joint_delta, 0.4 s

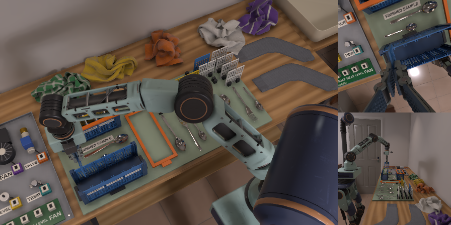R joints -32 47 33 66 -25 74 -111, 427 467 1084, 0 -1 -100, -11 -99 1, 2. Torso joints 431. Base. Camera -107 456 2134, 44 -27 -86, -49 -87 2

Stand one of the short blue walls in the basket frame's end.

R452536506472481490488498 B500500500
